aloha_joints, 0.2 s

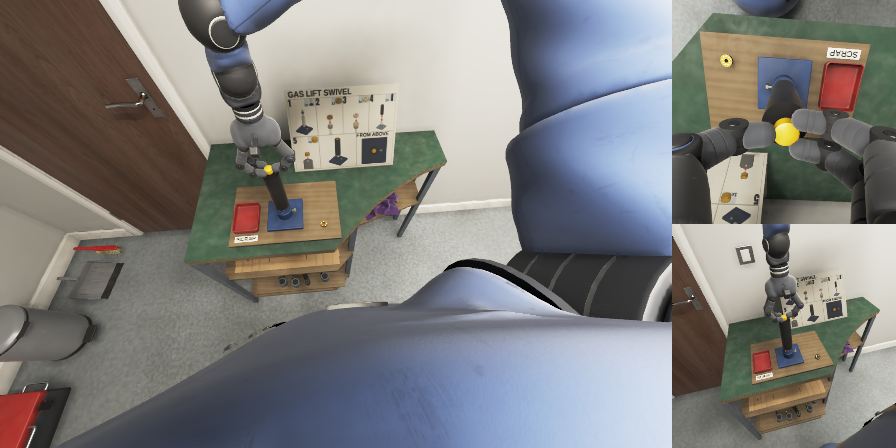R joints 115 16 -114 120 -64 12 112, 601 42 257, 0 1 -100, 17 99 1, 12, tips 0 -19 158, 15 16 160, -15 16 160. Torso joints 745. Base. Camera 120 -21 763, 46 -13 -88, -26 -96 0
[2.004, 0.273, -1.983, 2.087, -1.114, 0.215, 1.951, 0.08, 0.000, -0.019, 0.158, 0.015, 0.016, 0.160, -0.015, 0.016, 0.160, 0.745, 0.000, 0.000, 0.000]

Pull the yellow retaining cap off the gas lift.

[2.015, 0.275, -1.975, 2.088, -1.122, 0.231, 1.952, 0.00, 0.000, -0.007, 0.151, 0.015, 0.005, 0.154, -0.015, 0.005, 0.154, 0.745, 0.000, 0.000, 0.000]
